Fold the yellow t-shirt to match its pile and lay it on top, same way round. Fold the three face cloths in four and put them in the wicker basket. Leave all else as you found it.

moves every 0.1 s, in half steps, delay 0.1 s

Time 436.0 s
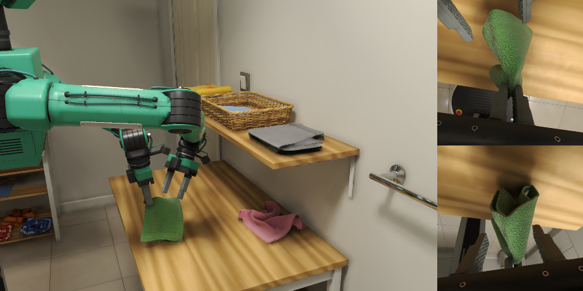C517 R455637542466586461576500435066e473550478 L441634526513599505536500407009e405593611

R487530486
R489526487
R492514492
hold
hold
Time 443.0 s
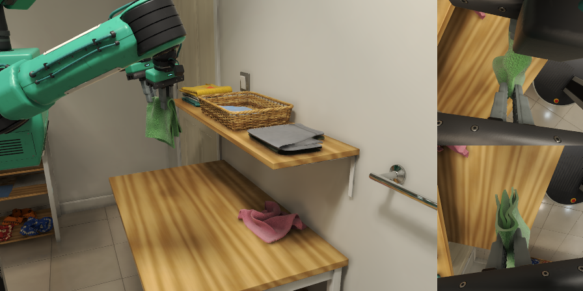C517 R455561548495597525427513433010e466499441 L443557562520598498427513433009e397527646

R513434530505524495500 L526436535505524495500
R516438527505522495500 L528440536505522495500e484470508
R518440525505520495500 L531442534504520493500e478454507
R522440526504516493500 L535442533504516493500e483458504
R526440527504512491500 L539440534504512491500e492472498
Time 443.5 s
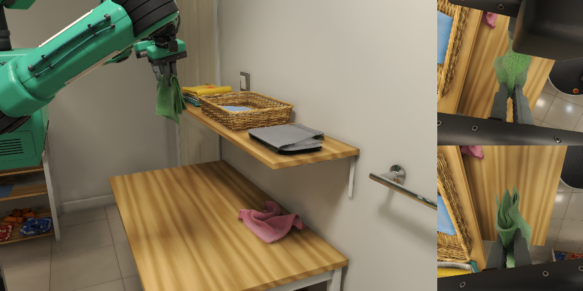C517 R460544556505596529415519451010e462490446 L451541572523597497415519451009e392518649

R535438531504510491500 L544440538504508491500e500480494
R543440535504508491500 L548442539504508491500e502482492
R549442537504508491500 L552444538504508491500e504482491
R551448535504508491500 L552448538506508491500
R555456534504510491500 L555458536507508489500
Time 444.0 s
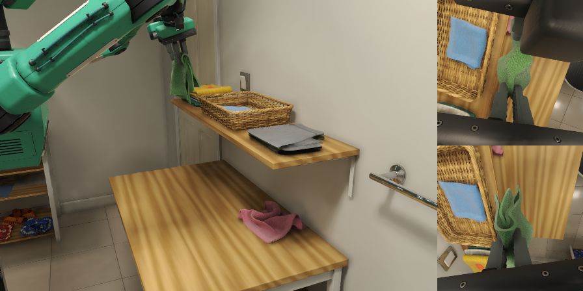C517 R470528565514594531413527459010e459483454 L463525582530595498413526459009e391512647

R558466533506510491500e495496538 L555468534505508489500
R558480531506506491500e497500536 L558480533504506491500
R559488529505504489500 L560490531504504491500
R561494528504504491500 L563496530504502491500
R563498528504502493500 L563498530504500491500
